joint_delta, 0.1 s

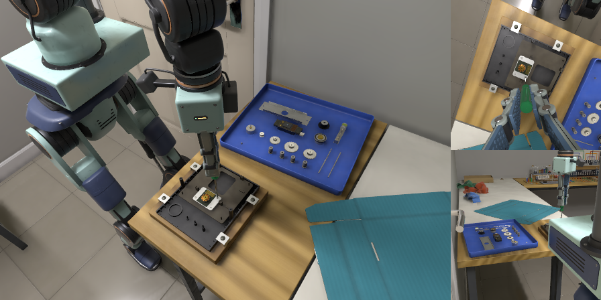R joints -10 27 -23 112 15 44 123, 472 -75 159, 0 0 -100, -56 83 0, 16. Torso joints 389. Base. Camera 701 -335 585, -39 52 -75, 84 54 -6

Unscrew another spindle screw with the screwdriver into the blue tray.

R536496544503473491341484 B500500500
